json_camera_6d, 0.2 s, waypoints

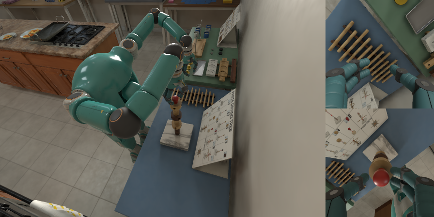R 63 -50 733, 10 63 77, -83 48 -28, 41, tips 0 -30 146, 12 28 146, -12 29 146. L 205 -264 1117, 26 66 71, 87 -47 12, 38, tips 0 28 146, 12 -27 147, -12 -27 147. Base. Camera 902, -10 -63 -77
{"right": {"position": [0.063, -0.050, 0.733], "rotation": [0.546, 0.614, -0.569, -0.831, 0.482, -0.278], "gripper": 0.041, "thumb": [0.000, -0.030, 0.146], "index": [0.012, 0.028, 0.146], "middle": [-0.012, 0.029, 0.146]}, "left": {"position": [0.205, -0.264, 1.117], "rotation": [-0.413, -0.587, 0.696, 0.874, -0.470, 0.121], "gripper": 0.038, "thumb": [0.000, 0.028, 0.146], "index": [0.012, -0.027, 0.147], "middle": [-0.012, -0.027, 0.147]}, "base": [0.000, 0.000, 0.000]}

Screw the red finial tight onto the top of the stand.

{"right": {"position": [0.064, -0.051, 0.733], "rotation": [0.546, 0.614, -0.569, -0.831, 0.482, -0.278], "gripper": 0.041, "thumb": [0.000, -0.030, 0.146], "index": [0.012, 0.029, 0.146], "middle": [-0.012, 0.029, 0.146]}, "left": {"position": [0.205, -0.264, 1.117], "rotation": [-0.413, -0.587, 0.696, 0.874, -0.470, 0.122], "gripper": 0.038, "thumb": [0.000, 0.028, 0.145], "index": [0.012, -0.027, 0.147], "middle": [-0.012, -0.027, 0.146]}, "base": [0.000, 0.000, 0.000]}
